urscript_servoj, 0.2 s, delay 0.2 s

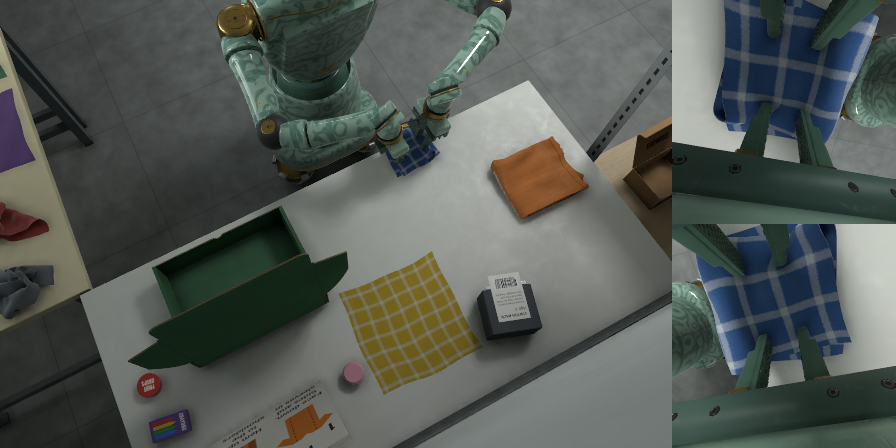R joints 99 12 -73 83 118 -112 15, 585 11 817, 1 20 -98, 100 0 1, 29. L joints 112 32 -92 95 126 -94 1, 579 95 816, 1 -20 -98, -100 0 -1, 29. Torso joints 136. Base. Camera 1223 -428 2210, -35 13 -93, 45 89 -5
servoj([1.7265, 0.2124, -1.2682, 1.4411, 2.0581, -1.9629, 0.2573]) # right
rq_move(187) # right
servoj([1.9612, 0.5533, -1.6049, 1.6534, 2.1908, -1.6410, 0.0131]) # left
rq_move(189) # left
set_torso([0.136])
set_base([0.000, 0.000, 0.0000])

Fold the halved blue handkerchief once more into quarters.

servoj([1.7482, 0.2127, -1.2681, 1.4446, 2.0832, -1.9735, 0.2698]) # right
servoj([1.9813, 0.5545, -1.6033, 1.6552, 2.2160, -1.6587, 0.0217]) # left
